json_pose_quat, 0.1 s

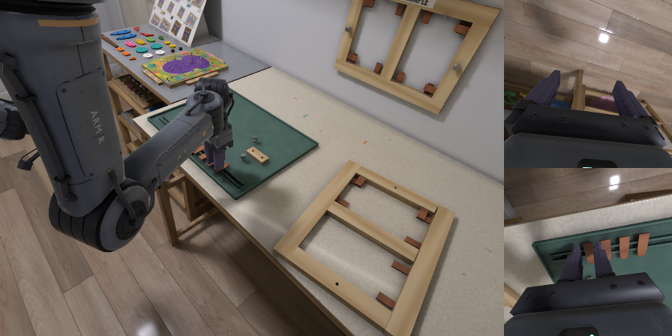R 329 -118 849, 0 0 -100, 10 100 0, 24. L 61 269 694, 0 0 -100, 0 100 0, 94. Base. Camera -62 -555 1395, 57 44 -69, 66 -75 6
{"right": {"position": [0.329, -0.118, 0.849], "rotation": [0.000, 0.049, 0.999, -0.002], "gripper": 0.024}, "left": {"position": [0.061, 0.269, 0.694], "rotation": [0.000, 0.000, 1.000, 0.000], "gripper": 0.094}, "base": [0.000, 0.000, 0.000]}

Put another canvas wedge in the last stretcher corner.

{"right": {"position": [0.329, -0.118, 0.830], "rotation": [0.001, 0.050, 0.999, -0.002]}}
